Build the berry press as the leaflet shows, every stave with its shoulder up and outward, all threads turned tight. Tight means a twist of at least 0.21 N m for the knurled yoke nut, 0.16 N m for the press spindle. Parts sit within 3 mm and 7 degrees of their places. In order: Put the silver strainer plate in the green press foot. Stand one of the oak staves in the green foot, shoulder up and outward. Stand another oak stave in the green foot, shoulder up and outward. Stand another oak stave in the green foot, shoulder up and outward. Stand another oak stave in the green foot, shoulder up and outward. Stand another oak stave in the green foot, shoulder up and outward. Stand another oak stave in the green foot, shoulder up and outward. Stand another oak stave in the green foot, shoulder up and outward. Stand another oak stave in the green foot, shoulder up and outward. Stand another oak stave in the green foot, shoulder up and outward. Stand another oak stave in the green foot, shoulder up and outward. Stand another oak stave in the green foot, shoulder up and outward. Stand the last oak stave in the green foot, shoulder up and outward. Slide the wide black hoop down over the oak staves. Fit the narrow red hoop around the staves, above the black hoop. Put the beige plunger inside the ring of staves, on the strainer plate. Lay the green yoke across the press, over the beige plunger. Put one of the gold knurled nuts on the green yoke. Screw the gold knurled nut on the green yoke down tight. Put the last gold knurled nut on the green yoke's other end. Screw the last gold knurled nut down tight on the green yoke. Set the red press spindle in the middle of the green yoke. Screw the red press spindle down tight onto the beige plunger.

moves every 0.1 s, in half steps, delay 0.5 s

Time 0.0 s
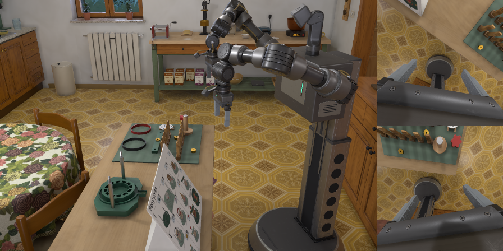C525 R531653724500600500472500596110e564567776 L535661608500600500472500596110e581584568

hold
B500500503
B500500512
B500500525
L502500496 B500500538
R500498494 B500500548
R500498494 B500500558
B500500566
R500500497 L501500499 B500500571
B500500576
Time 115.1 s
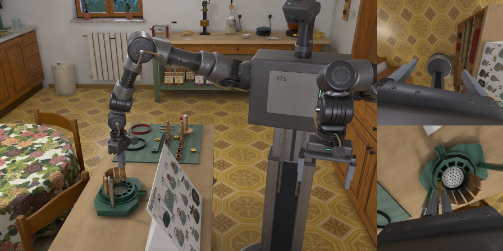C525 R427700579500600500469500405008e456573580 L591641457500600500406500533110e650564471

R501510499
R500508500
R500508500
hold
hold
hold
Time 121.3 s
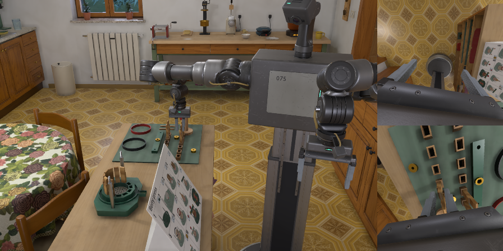C525 R487711683500600499400500508022e458614638 L591641457500600500406500533110e650564471

hold
R500500500500500500500
hold
R501496501
R501486501
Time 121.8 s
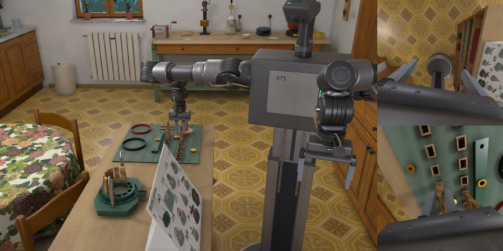C525 R487713683500600500400500508022e458614638 L591641457500600500406500533110e650564471

R500470500
R497446497
R496426490500498500500
R484424464500492500500e483434462
R469436434500486500500e480418438
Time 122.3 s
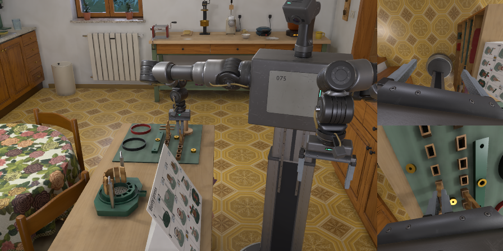C525 R487711683500600500400500508008e458613638 L591641457500600500406500533110e650564471

R457452412499482499500e482406422
R452466404499480499500
R451472402499478499500
R452470404500478500500e508406421
R452468404500480500500
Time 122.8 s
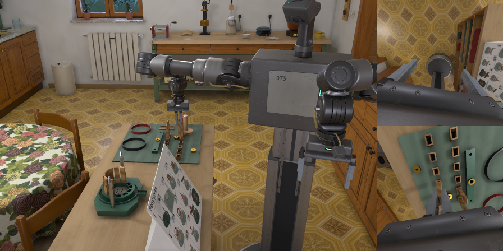C525 R483695676500600501400500502008e455599629 L592641457500600500406500533110e650564471

R452470404500480500500
R451470402499480499500
R451470402499478499500e521450412
R451470402500478500500e525458411
R452472404500480500500e530462413
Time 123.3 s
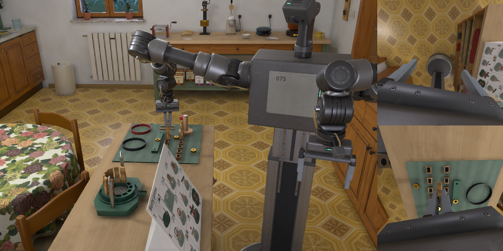C525 R470686650500600500401500483008e455574608 L591641457500600500406500533110e650564471

R451470402499480501500e533466417
R452470404499478501500e533470423
R451470402499478501500e538464443
R452472404500480500500e541452474
R452472404500480500500e540448500
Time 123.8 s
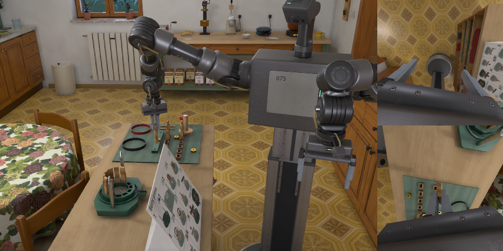C525 R457679624500600501407501465008e461561585 L591641457500600500406500533110e650564471

R451470405500478500500e532454506
R451470405499480501500e523466511
R452478406499480501500e510480515
R461502422500484500500e493502517
R472532444500488500500e473524521
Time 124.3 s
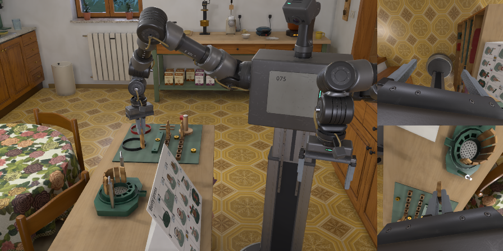C525 R444671598500600500415500447008e471550573 L591641457500600500406500533110e650564471

R485566471e455546537
R493586493e445562546
R500596503e447572528
R501594501
R501578499
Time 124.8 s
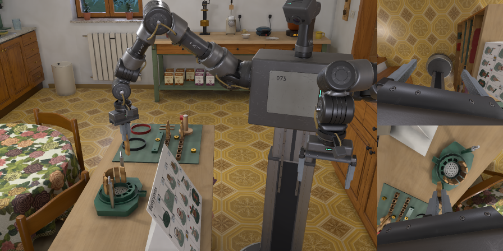C525 R434670577500600500425500434008e472548577 L592641457500600500406500533110e650564471

R501560499
R501540499
R501524501
R500512503
R501504501
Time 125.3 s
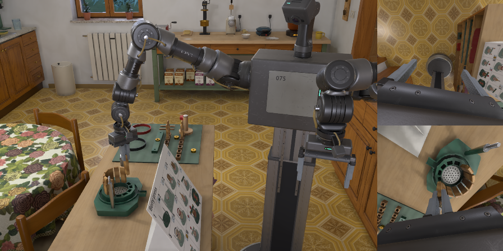C525 R433693576500600500425500434008e459565582 L591641457500600500406500533110e650564471

hold
R501500499
hold
hold
hold
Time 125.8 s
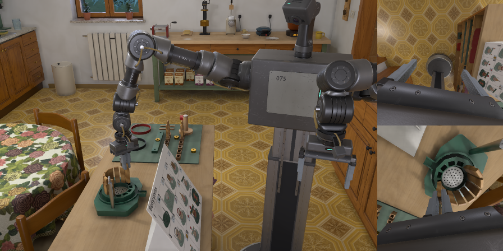C525 R433700576500600500425500434008e457571582 L591641457500600500406500533110e650564471

R501502499500498500500
R504504496
R503508497
R501510499
R501510501
R501508501
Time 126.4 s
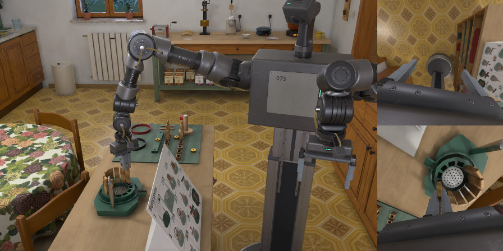C525 R433700576500600500425500434008e457571582 L591641457500600500406500533110e650564471

R500506500
hold
hold
hold
R500506500
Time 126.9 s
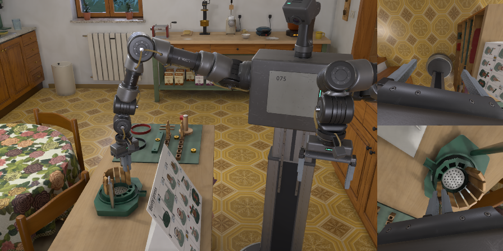C525 R433702575500600500426500433008e456573582 L591641457500600500406500533110e650564471

R500514500e496516490
R500518500e496516490
R500518500500500500510e495518497
R500512500500500500509
hold
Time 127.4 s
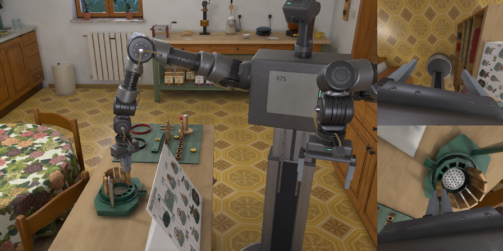C525 R433703575500600500426500433008e456574582 L591641457500600500406500533110e650564471

R501498501
R501496501
R501486499
R501472499
R501446501
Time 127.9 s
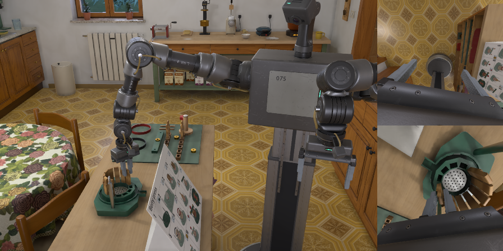C525 R433707575500600500426500433017e455578581 L591641457500600500406500533110e650564471

R504424510500502500505
R511426533500506500500e527432522
R519442561500510500500e523444533
R524470585500516500500e513464548
R526492599501520499500e502484557
